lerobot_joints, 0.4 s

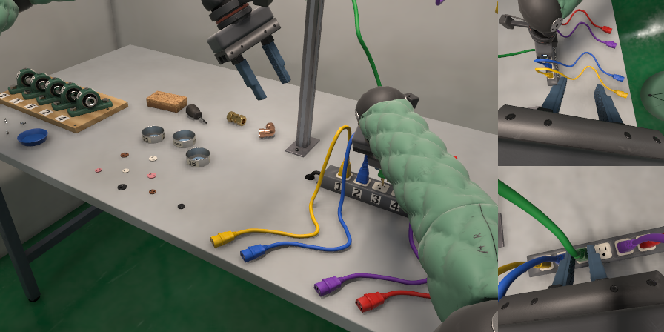R joints 91 8 -94 76 71 -58 39, 943 232 97, 46 32 -83, 58 -82 0, 21. L joints 119 68 -102 122 101 -64 -25, 694 277 299, 38 -39 -84, -92 -24 -31, 46. Torso joints 556. Camera 383 -368 606, 32 77 -56, 92 -38 1
{"right_j1.pos": 90.7, "right_j2.pos": 8.4, "right_j3.pos": -94.1, "right_j4.pos": 75.7, "right_j5.pos": 70.6, "right_j6.pos": -57.8, "right_j7.pos": 38.6, "right_grip.pos": 19, "left_j1.pos": 118.6, "left_j2.pos": 68.1, "left_j3.pos": -102.1, "left_j4.pos": 122.1, "left_j5.pos": 100.9, "left_j6.pos": -63.8, "left_j7.pos": -25.1, "left_grip.pos": 42, "t1.pos": 556.3}

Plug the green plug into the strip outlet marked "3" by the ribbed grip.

{"right_j1.pos": 90.3, "right_j2.pos": 8.3, "right_j3.pos": -93.7, "right_j4.pos": 75.1, "right_j5.pos": 71.7, "right_j6.pos": -57.8, "right_j7.pos": 37.9, "right_grip.pos": 0, "left_j1.pos": 118.6, "left_j2.pos": 68.1, "left_j3.pos": -102.1, "left_j4.pos": 122.1, "left_j5.pos": 100.9, "left_j6.pos": -63.8, "left_j7.pos": -25.1, "left_grip.pos": 42, "t1.pos": 556.2}
